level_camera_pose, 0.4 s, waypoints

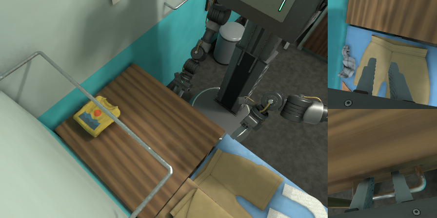R 45 1162 682, -46 65 -60, -73 10 67, 28. L 281 883 331, -54 76 -37, 52 64 56, 22. Base. Camera 1882, -2 89 46, 100 2 0
R511791420454565440427510567028 L570721333446576463552564556022 B500500500

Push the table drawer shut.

R511790421454565440427510567068 L570721333446576463552564556062
